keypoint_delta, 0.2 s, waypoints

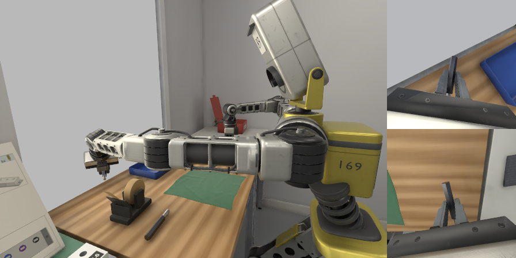R 187 319 1005, 0 100 0, 22 0 98, 16. L -371 315 734, -27 77 58, 91 0 42, 17. Base. Camera 386, -1 20 98, 100 3 0

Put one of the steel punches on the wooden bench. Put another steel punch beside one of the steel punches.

R500476500504500516496500484 L500476500485500493515500507 B500500500
